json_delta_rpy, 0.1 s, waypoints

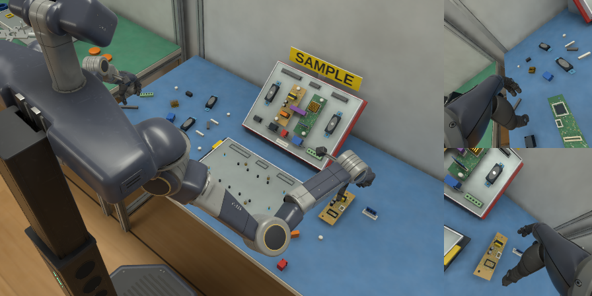R 614 -449 951, 0 0 -100, 100 0 0, 96, tips 15 -12 123, 24 105 124, 6 106 125, -10 40 66, -21 39 60. L 419 397 953, 0 0 -100, -98 -21 0, 52, tips 15 -13 124, 24 -80 125, 6 -80 125, -10 -40 66, -21 -39 60. Base. Camera -252 -691 1978, 51 46 -73, 68 -73 1

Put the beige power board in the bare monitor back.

{"right": {"position": {"x": -1.7, "y": -0.2, "z": 0.9}, "rotation": {"roll": -0.2, "pitch": 0.0, "yaw": 0.3}, "thumb": {"thumb_x": -0.1, "thumb_y": 0.3, "thumb_z": 0.1}, "index": {"index_x": 0.1, "index_y": 0.0, "index_z": 0.0}, "middle": {"middle_x": -0.7, "middle_y": 0.0, "middle_z": 0.0}, "ring": {"ring_x": 0.0, "ring_y": 0.0, "ring_z": -0.1}, "little": {"little_x": 0.7, "little_y": -0.9, "little_z": 0.7}}, "left": {"position": {"x": -1.0, "y": -0.1, "z": 0.8}, "rotation": {"roll": 0.0, "pitch": -0.1, "yaw": 0.0}, "thumb": {"thumb_x": 0.2, "thumb_y": 0.4, "thumb_z": 0.1}, "index": {"index_x": 0.1, "index_y": -0.2, "index_z": 0.0}, "middle": {"middle_x": 0.0, "middle_y": -0.2, "middle_z": 0.0}, "ring": {"ring_x": -0.1, "ring_y": 0.4, "ring_z": -0.5}, "little": {"little_x": 0.3, "little_y": 0.0, "little_z": -1.0}}, "base": {"forward": 30.0, "left": -4.5, "turn_left": 1.9}}
